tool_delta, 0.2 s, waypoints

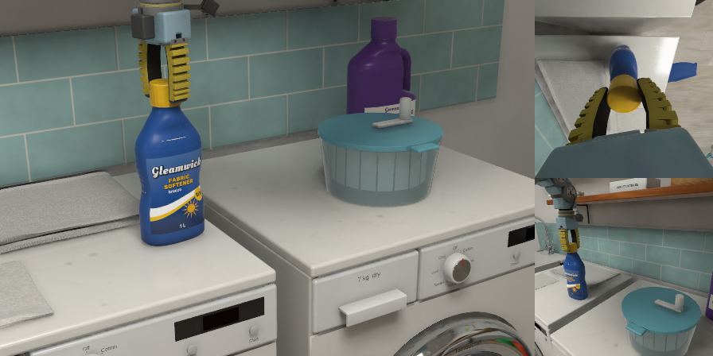R -164 293 1218, 0 100 0, 72 0 -70, 44. Base. Camera 537, 0 34 94, 100 1 0

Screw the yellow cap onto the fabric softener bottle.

R500499499500500461490 B500500500
